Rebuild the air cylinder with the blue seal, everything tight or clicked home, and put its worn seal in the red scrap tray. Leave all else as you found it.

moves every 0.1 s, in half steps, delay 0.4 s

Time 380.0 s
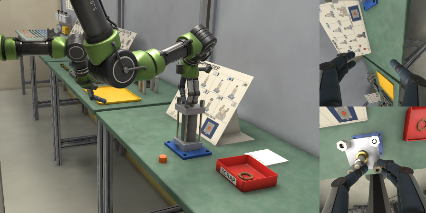C518 R527597565500600500540500408023t500481645i512520647m488522648e470555491 L458600598567557548435576501080t500549645i512452647m488452647e346549559

R457502506t500506499
R469502450t500502500
R515500450
R553496492
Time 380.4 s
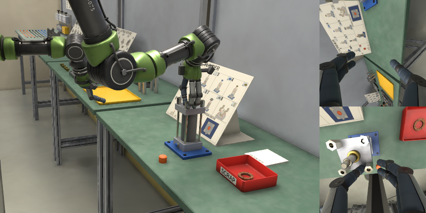C518 R530597562500600501540501408024t500477647i512518647m488517647e472554491 L456600598568556548436577501080t500549645i512452647m488452647e346548559

R528496540
R489498559
R470502526t500505498
R489500485t500501499
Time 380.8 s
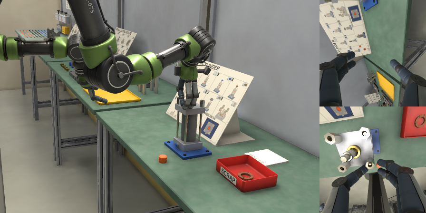C518 R526598559500600501540501408021t500480646i512518647m488518647e468556487 L458600598567557548435576501080t500549645i512452647m488452647e346548559

R502498469m500492498
Rm500494498
Rm500498499
Rm500501500
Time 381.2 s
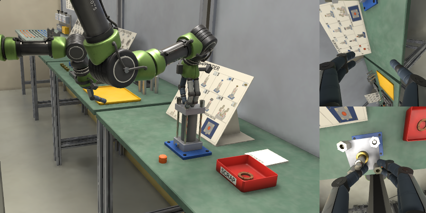C518 R527598566500600500540500408023t500481646i512519647m488524648e471554492 L458600598567557548435576501080t500549645i512452647m488452647e346549559

Rm500501500
hold
R501500497
hold
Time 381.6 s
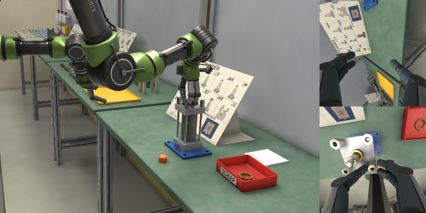C518 R528597562500600501540501408019t500481645i512518647m488517646e470555490 L457600598567556548436576501080t500549645i512452647m488452647e346548559

R498500496
hold
Rt500501501
hold
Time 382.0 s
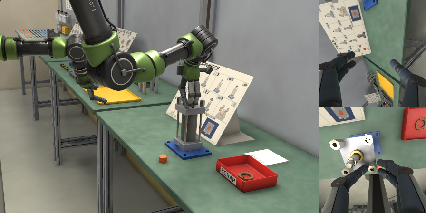C518 R528598562500600500540500408020t500481645i512518647m488517646e470555490 L458600598567557548435576501080t500549645i512452647m488452647e346549559

hold
hold
R483496477
R477494462t500502499
R510496478
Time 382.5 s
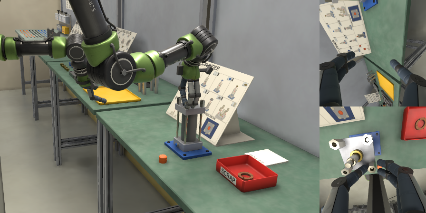C518 R528598562500600500540500408020t500481646i512518647m488517646e470555490 L457600598567557548436576501080t500549645i512452647m488452647e346548559

R549498513
R530498548
R485498557499500498500t500507498
R454502505
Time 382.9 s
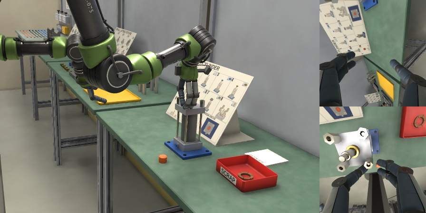C518 R526597558500600500540500408020t500480646i512518647m488517646e468556488 L458600598567557548435576501080t500549645i512452647m488452647e346548559

R467500449t500501500m500499500
R515498450t500499500m500494499
R553496492m500498500
R529496542
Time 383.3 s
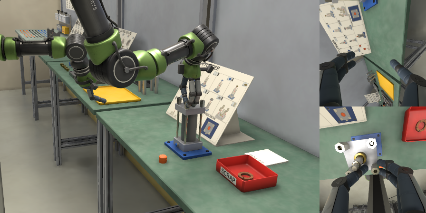C518 R528598565500600500540500408021t500482645i512518647m488522647e472554492 L458600598567557548435576501080t500549645i512452647m488452647e346548559

R485498557
R457502506t500506499
R469500448t500502500
R514500448m500494498
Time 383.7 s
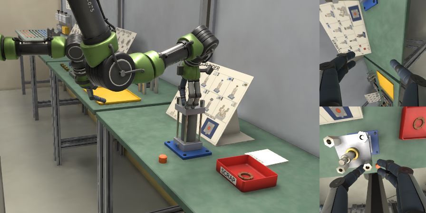C518 R529597560500600500541500409026t500475647i512518647m488517646e470555489 L456600598567556548436577501080t500549645i512452647m488452647e346548559

R552496490t500499500m500498499
R529496542
R485498557t500507498
R455502507
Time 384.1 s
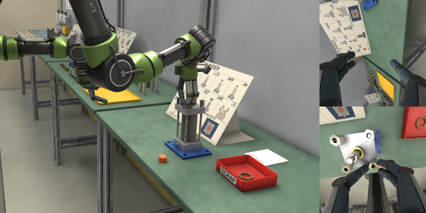C518 R526598560500600500540500408020t500482645i512519647m488518647e469556489 L458600598567557548435576501080t500549645i512452647m488452647e346549559

R467500449t500502500m500499500
R515500450m500494499
R552496490m500498500
R528496540
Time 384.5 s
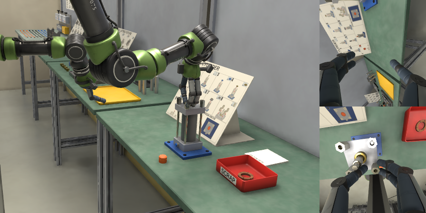C518 R528597565500600500540500409022t500481645i512518647m488522647e472554492 L457600598567556548436576501080t500549645i512452647m488452647e346548559

R485498555t500506498
R457502506t500506498
R469500450t500501500
R515500450
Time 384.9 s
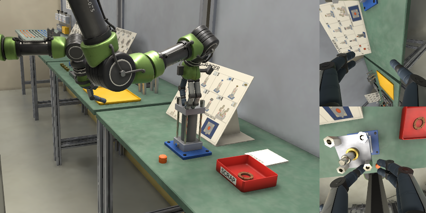C518 R529597560499600500541501409026t500475647i512518647m488517646e470555489 L457600598567556548436577501080t500549645i512452647m488452647e346548559

R553496492
R528496540
R486498558t500507498
R470502526t500506498
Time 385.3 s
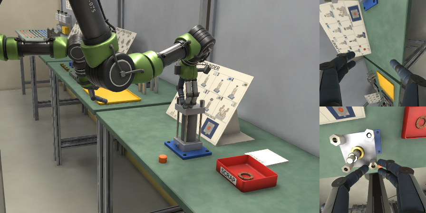C518 R526598560500600500540500408020t500482646i512519647m488518647e469556489 L458600598567557547435576501080t500549645i512452647m488452647e346549559

R489500485t500502499
R502496469m500492498
R500492476t500499500m500494498
R499480492m500498499
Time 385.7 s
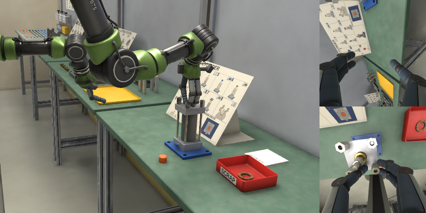C518 R528597565500600500540500409022t500481646i512518647m488523648e472554492 L457600598567556548436576501080t500549645i512452647m488452647e346548559

R499472498
R502468499m500501501
R502470499
R499480498
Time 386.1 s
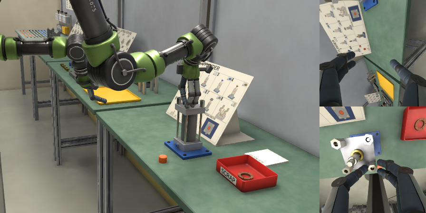C518 R528597562500600500540500409019t500481645i512518647m488517646e470555490 L457600598567556548436576501080t500549645i512452647m488452647e346548559

hold
hold
hold
hold
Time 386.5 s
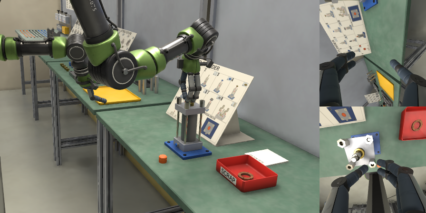C518 R528592562500600500540500408020t500481645i512518647m488518647e471555491 L458600598567557548435576501080t500549645i512452647m488452647e346549559

hold
hold
R499498498
hold
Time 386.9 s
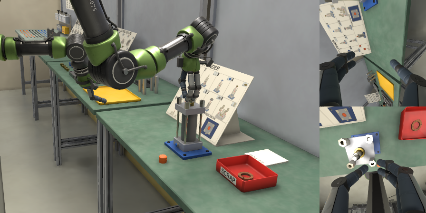C518 R528591562500600500540500408020t500481645i512518647m488518647e471555491 L457600598567556548436576501080t500549645i512452647m488452647e346548559

R497496499
hold
hold
R497498499
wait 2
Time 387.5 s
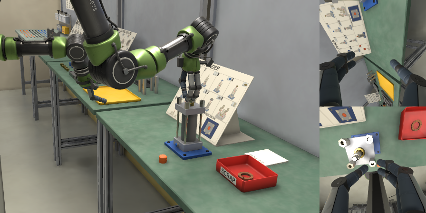C518 R528591562500600500540500408020t500481645i512518647m488518647e471555491 L457600598567557548435576501080t500549645i512452647m488452647e346548559

R486492484500504500500t500492500i500508500m500508500
R473486468500506500500t500489500i500511500m500511500
R451498447500510500500
R435516430500514500500
R426540421500516500500
R426554421500516500500
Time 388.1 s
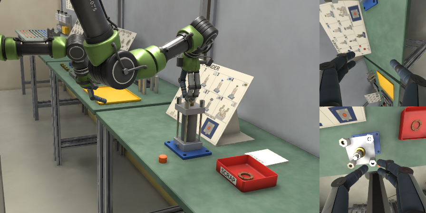C518 R527591562500600500540500408022t500480645i512519647m488519647e471555491 L458600598567557548435576501080t500549645i512452647m488452647e346548559

R439576435500512500500
R455594452500508500500
R475610472
R488618488500502500500
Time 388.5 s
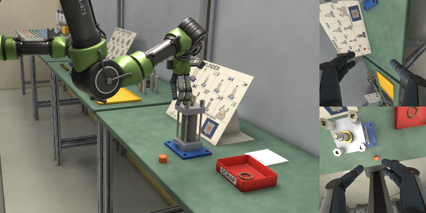C518 R518593552500600500533500406041t500470645i512529647m488528647e460560481 L457600598567557548436576501080t500549645i512452647m488452647e346548559

R494618496
R497614499
R497598499
R499576498
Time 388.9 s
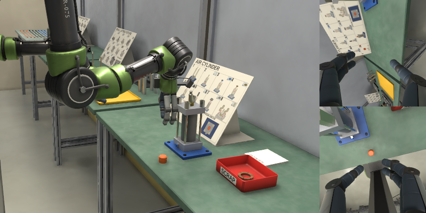C518 R509608542500600500527500404041t500470645i512529647m488529647e448562471 L457600598567556548436576501080t500549645i512452647m488452647e346549559

R497544499
R497520499
hold
hold
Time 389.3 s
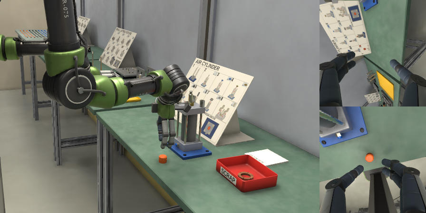C518 R508628542500600500527500404042t500470645i512529647m488529647e447562470 L457600598567557548435576501080t500549645i512452647m488452647e346549559

hold
hold
hold
R500512509
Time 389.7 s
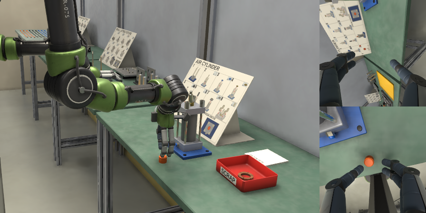C518 R508634542500600500527500404042t500470645i512529647m488529647e448562471 L457600598567556548436576501080t500549645i512452647m488452647e346549559

R497526519
R497542519
R499548512
R501536502500502500500
R499518498
hold
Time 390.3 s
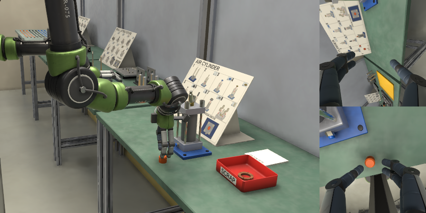C518 R508636543500600500527500404042t500470645i512529647m488529647e449562471 L457600598567556548436576501080t500549645i512452647m488452647e346549559

hold
hold
hold
hold
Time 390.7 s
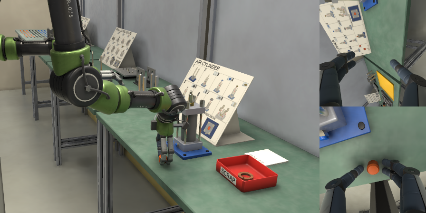C518 R508642545500600500526500404042t500470645i512529647m488529647e451562473 L458600598567557548435576501080t500549645i512452647m488452647e346549559

hold
R500500500t500504500i500496500m500495500
R500500500500498500500t500505500i500495500m500494500
Rt500505500i500495500m500494500
Rt500505500i500495500m500494500
Rt500505500i500495500m500494500
Rt500505500i500495500m500494500
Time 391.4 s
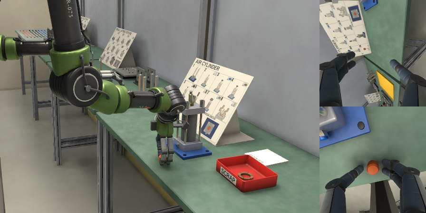C518 R508642545500600500526500404040t500471645i512528647m488528647e451562473 L457600598567557548435576501080t500549645i512452647m488452647e346549559

Rt500505500i500495500m500494499
Rt500500501i500495500m500494499
Rt500499500i500495500m500499499
Ri500495500
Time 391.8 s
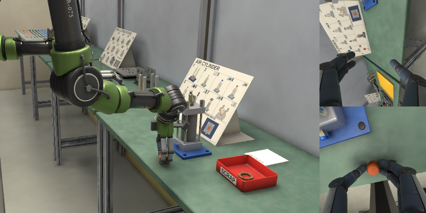C518 R508642545500600500527500404027t500477645i512522647m488520647e451562473 L457600598567556548436576501080t500549645i512452647m488452647e346549559

Rt500514495i500493497m500491497
Rt500525489i500486493m500483493
Rt500525489i500485493m500482493
R497486499t500521491i500484493
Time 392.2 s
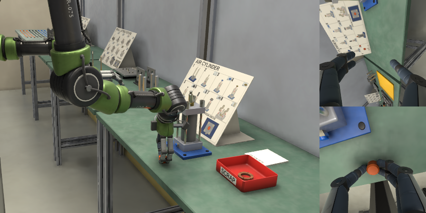C518 R508642545500600500527500404022t500478646i512517647m488517647e451562473 L457600598567556548436576501080t500549645i512452647m488452647e346549559

R497462499t500519492i500483493m500482493
R497436499
R499418498500502500500
R499404498
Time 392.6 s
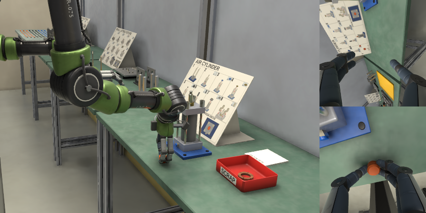C518 R508642545500600500527500404017t500483644i512516646m488516646e451562473 L457600598567557548435576501080t500549645i512452647m488452647e346549559

R500390500500504500500t500522490i500481492m500479491
R500378500500504500500t500525488i500479491m500477490
R499374498498504501500t500527486i500476489m500475488
R497374499498504501500
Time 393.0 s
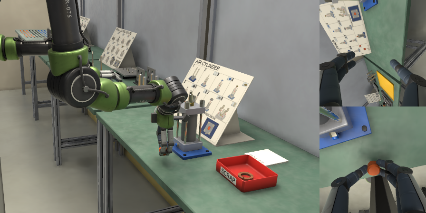C518 R508633545500600500527500404016t500483644i512516646m488516646e449562472 L457600598567556548436576501080t500549645i512452647m488452647e346549559

R498374501498506501500
R505376507500506500500
R514378518500508500500
R531394537500510500500
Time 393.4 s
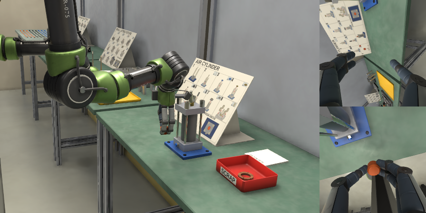C518 R508613545500600500525500403016t500483644i512516646m488516646e448562471 L457600598567556548436576501080t500549645i512452647m488452647e346549559

R548414560500512500500
R564442577498512501500t500522491i500481492m500479491
R574466590498514501500t500518493i500483493m500482492
R576482593500514500500
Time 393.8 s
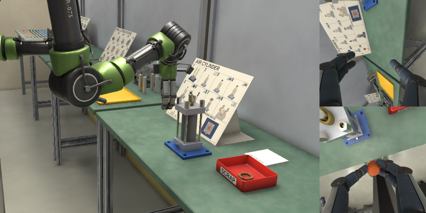C518 R509592546500600500521500402016t500483644i512516646m488516646e451562474 L457600598567556548436576501080t500549645i512452647m488452647e346549559

R574492590502514499500t500520492i500482493m500481492
R558504573502510499500t500523489i500480491m500478490
R537524545t500526487i500478490m500476489
R518532521502504499500t500527486i500477489m500475488
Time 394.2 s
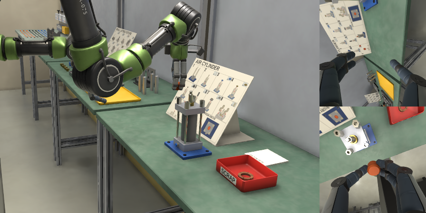C518 R519580558500600499514499401016t500483644i512516646m488516646e464558486 L457600598567556548436576501080t500549645i512452647m488452647e346549559

hold
Rt500524488i500479490m500477489
R498502496t500519493i500483493m500481492
Rt500518493m500482492
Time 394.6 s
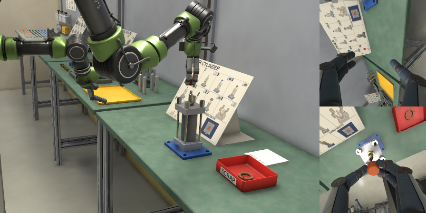C518 R530580572499600499507499400016t500483644i512516646m488515646e474552497 L458600598567557548435576501080t500549645i512452647m488452647e346548559

R499500498
Ri500484493
hold
hold
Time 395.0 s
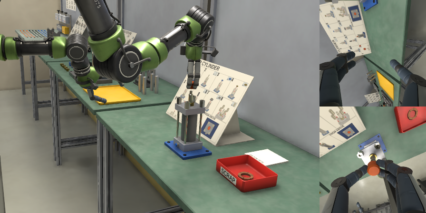C518 R531583573500600500506500400016t500483644i512516646m488516646e474552497 L457600598567556548436576501080t500549645i512452647m488452647e346548559

R498504496499500498500
R498508495
R498514496
R497514497
R496510495
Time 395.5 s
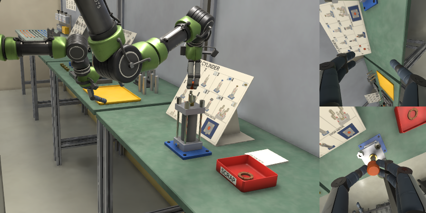C518 R531584573500600500506500400016t500482644i512516646m488515646e474552497 L457600598567557548436576501080t500549645i512452647m488452647e346548559

R495506493
R499502492
R504502494t500521492i500483493m500481492
R505502498t500524490i500481492m500479491
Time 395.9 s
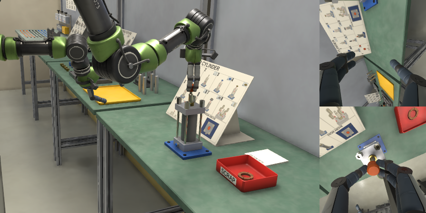C518 R531586572500600499506499400016t500482644i512516646m488515646e473552496 L457600598567557548435576501080t500549645i512452647m488452647e346548559

R505504502500500500500t500526487i500479490m500476489
R500504504t500528486i500478489m500476488
R495504502
R495502498t500522490i500481492m500479491
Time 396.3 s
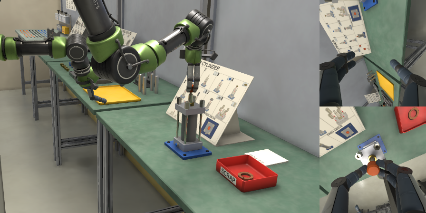C518 R531586572500600500506500400016t500482645i512515646m488515646e472552496 L457600598567557548436576501080t500549645i512452647m488452647e346548559

R498504495t500518493i500484494m500482493
R499508494
R500512496m500482492
R498516496
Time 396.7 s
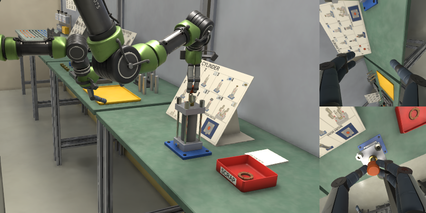C518 R531587573500600500506500400016t500483644i512515645m488515646e473552496 L458600598567557548435576501080t500549645i512452647m488452647e346548559

R498518496
R498522496t500522490i500482492m500480491
R498526496t500525488i500480491m500478490
R498526496t500528486i500478490m500477489
